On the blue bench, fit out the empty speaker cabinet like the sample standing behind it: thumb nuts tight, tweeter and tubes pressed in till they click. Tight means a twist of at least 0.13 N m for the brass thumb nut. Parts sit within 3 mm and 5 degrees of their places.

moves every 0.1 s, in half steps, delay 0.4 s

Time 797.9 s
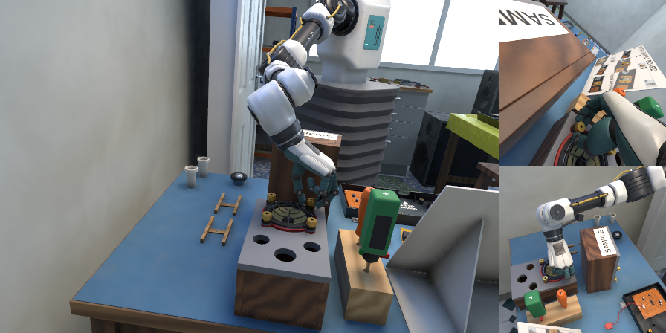C522 R537578410501600500599499487018t516531624i524564626m507564625r490540565l479539559e523519488

R499500504t500506498i499495498m500496498r500500499
R499500504500504500500t501513496i498492497m500493497r500500497l500500498
R498500502500514500500t500502500i500499500m500499500r499500500l500500501
R498496502500538500500t500505499i499496499m500498499l500499500
R499496504498560502500t501513495i498492497m499494497r500501498l500500499
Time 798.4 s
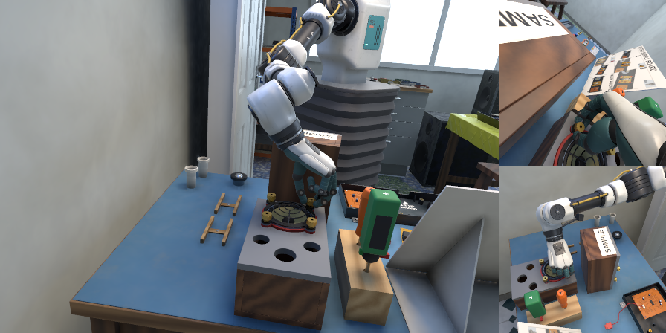C522 R537578409500600500599500487011t515533624i524559626m506560626r490540566l479539559e523519488

R499498506498570500500t502519493i497489496m499491496r500500497l501500497
R501496506498560500500t502515494i498490496m499492496
R503496504500536498500t504515494m500490496r500500497l501501497
R502496502m500491496
Rt505514495i497491497r500500497l500500498
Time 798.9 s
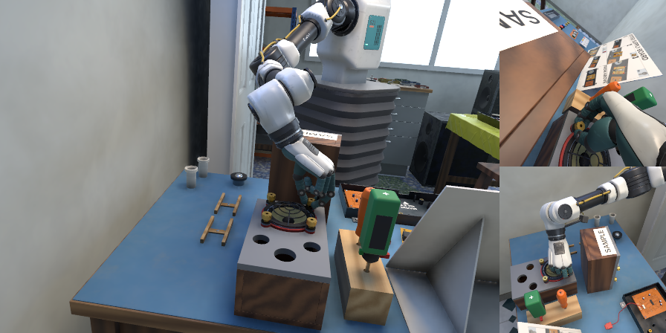C522 R537578409500600501594500467006t515537624i524558626m506558625r490540565l479539559e515520494

Rr500501497l500500498
R500496502500504502500l500500498
R500496502500524502500t505514496i497491497m500491497r500501497l500501498
R498496502500548502500t505513496i497492497m500492497l500501498
R500496502498556500500t505512496r500501498
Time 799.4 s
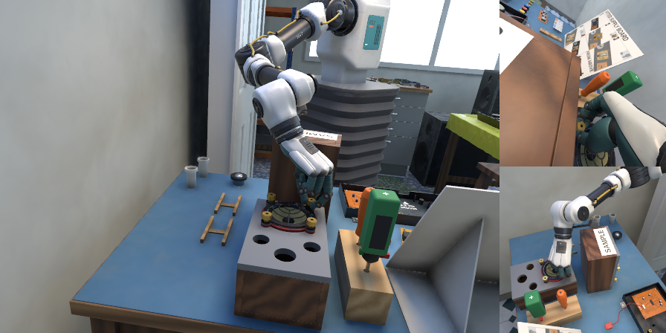C522 R537578410501600500582500442006t511538623i525557625m506559625r490541560l479540555e506517500

R500496502498538500500t506510497i497493498m501493497l500501499
Rt506508498r500501499
Rt507508498i498494498m501494497r500501499
Rt506506498
Rt504505499i498494498m500496499
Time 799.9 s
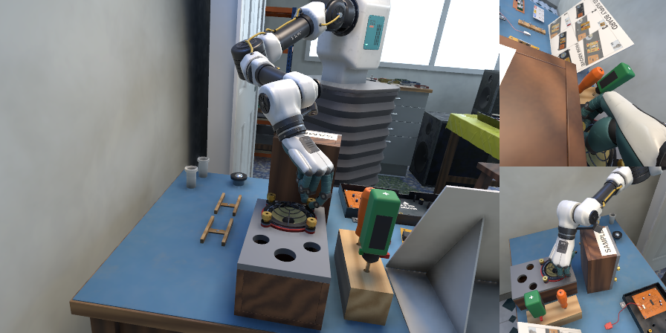C522 R537578410500600501566501425006t510538623i525558626m505560626r490541557l478541552e502514504

R501496504500500500500t501503500i499498500m500499500
Rt499500500i500501500m500501500
R501498504500498500500t500498500i500503500m500503500
Rt500495500i500504500m500505500
R500498502500498500500t502494500i499505499m500505500r500500503l500499503
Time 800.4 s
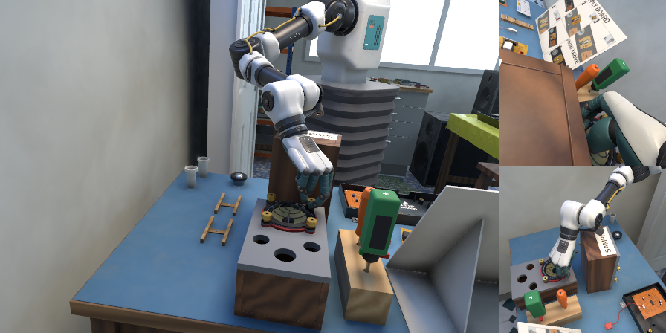C522 R537578410500600500561500421009t511536624i525560626m506559625r490543556l478541551e501514505

R500496502500496500500t503496501i499503499r500499504
R500496502500478500500t503498500i499501499m500500499r500498507l501498506
R500496502500454502500t503499500i499499499r500499504
R502496500500436500500m500498500r499501504l500500503
R502496500500430500500i500498500r500500502l500500502
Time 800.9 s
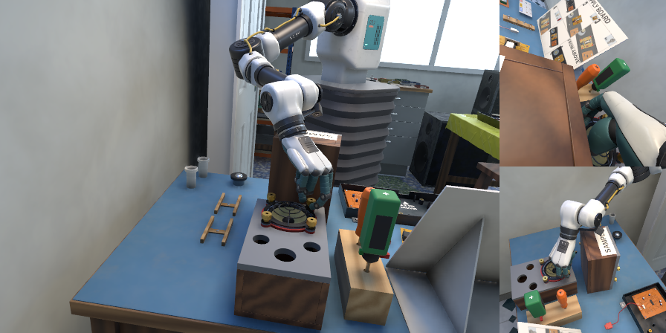C522 R537578410500600500562500422019t511531624i525565626m506565626r490543557l478541552e501514504

R502496500500428500500r500500502l500500502
R502496502500428500500
R505496503500436500500r500499502
R503496504500458500500
hold
